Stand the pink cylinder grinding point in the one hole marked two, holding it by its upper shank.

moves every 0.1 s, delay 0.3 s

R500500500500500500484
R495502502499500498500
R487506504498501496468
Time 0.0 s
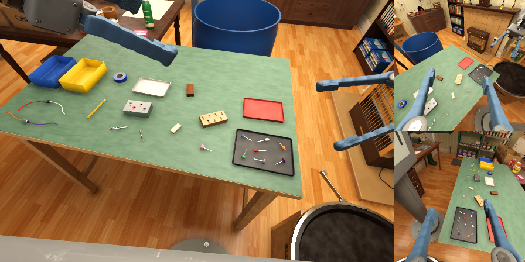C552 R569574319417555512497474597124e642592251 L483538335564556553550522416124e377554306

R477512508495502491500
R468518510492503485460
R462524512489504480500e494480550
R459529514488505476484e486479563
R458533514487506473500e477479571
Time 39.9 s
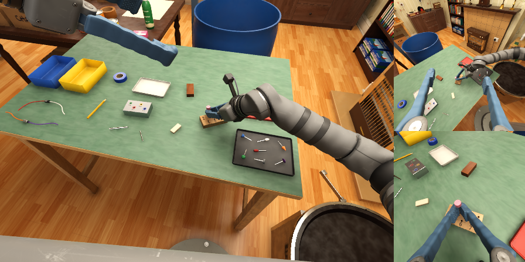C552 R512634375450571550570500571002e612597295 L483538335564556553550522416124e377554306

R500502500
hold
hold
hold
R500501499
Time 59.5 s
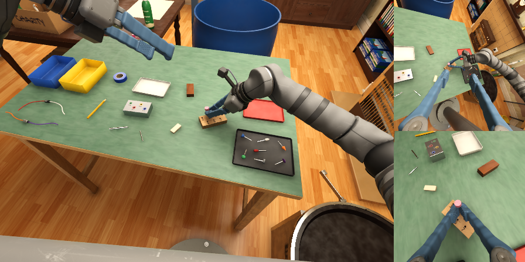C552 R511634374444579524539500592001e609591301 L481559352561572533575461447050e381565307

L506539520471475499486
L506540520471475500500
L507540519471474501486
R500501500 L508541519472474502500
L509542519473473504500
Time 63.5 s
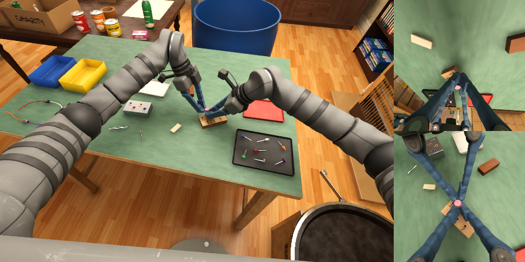C552 R512635374444579524539500592001e609592301 L506633377537591484539500592000e429588324

hold
hold
hold
hold
hold
R500499500500500500515
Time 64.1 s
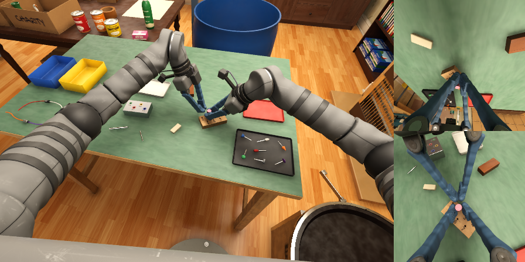C552 R512635374444579524539500592012e609592301 L506633377537591484539500592000e429588324

hold
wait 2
R501499500 L500499500
R502496499 L498496500
R504492498500500500507 L496492501500500500520
R509486496 L491486504
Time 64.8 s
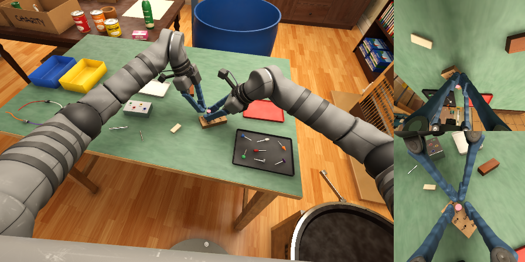C552 R512635374444579524539500592027e609591301 L506633377537591484539500592000e429588324

R514480494500500500516 L485480507500500500540
R521472491 L479472510500500500540
R525466489500500500511 L475465511500501500540
R525463489 L475463511500501500532
R522465490 L478465510
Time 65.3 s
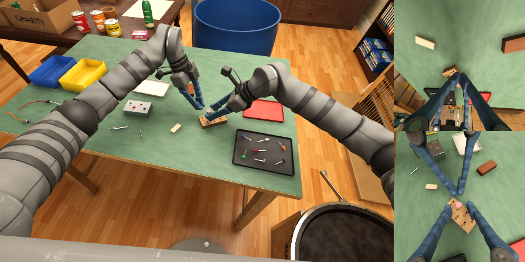C552 R514631373444579524539500592049e612589300 L503629378537591484539500592005e427585324

R517472492 L483473507
R511482494 L489481505
R506490497 L494490502
hold
hold
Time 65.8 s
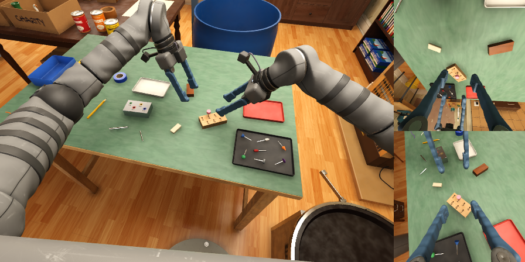C552 R524617369444579525540499592060e621582297 L494615382537591484540500592060e422575327

hold
hold
hold
hold
hold
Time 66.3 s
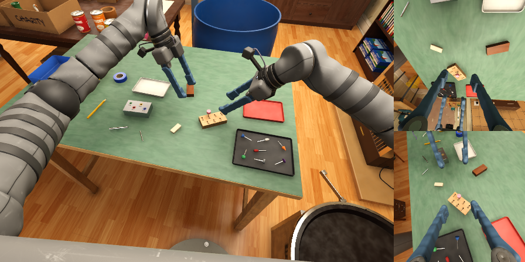C552 R526614368444579525539500592060e622580296 L492612383537591484540500592060e421574327

hold
hold
hold
hold
hold
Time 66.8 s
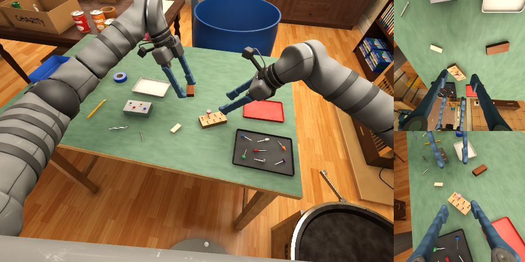C552 R526614368444579524539500592060e622580297 L492612383537591484540500592060e421574327

hold
hold
hold
hold
hold
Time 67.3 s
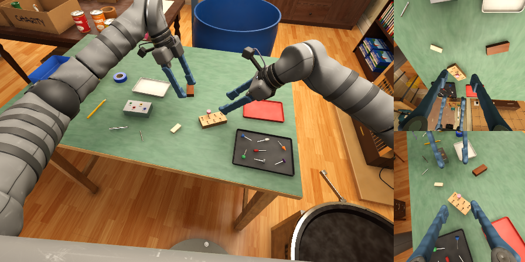C552 R526614368444579524539500592060e622580297 L492612383537591484540500592060e421574327

done
